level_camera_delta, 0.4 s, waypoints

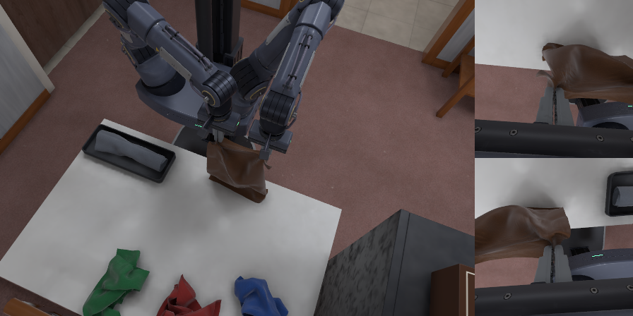R -15 871 535, 0 100 0, -93 0 37, 3. L 124 871 482, 0 100 1, -93 0 37, 3. Base. Camera 1940, 4 88 47, 100 -5 0

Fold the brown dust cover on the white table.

R487536504500499500497 L487537504500500500498 B500500500
